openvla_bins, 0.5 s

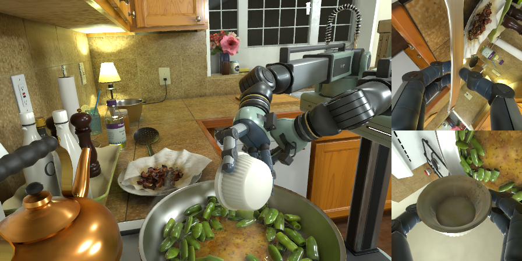R 79 80 413, -22 74 -63, 59 62 52, 78, tips 0 -51 146, 12 47 146, -12 42 146. L 137 51 654, -59 36 72, -71 -66 -25, 5, tips 0 12 144, 12 -9 145, -12 -12 147. Camera 370, -5 -95 -31

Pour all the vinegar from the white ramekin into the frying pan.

127 128 129 122 137 125 128 128 128 128 128 128 128 128 128 128 128 128 128 128 128 128 0 128 128 128 128 128 128 128 128 128
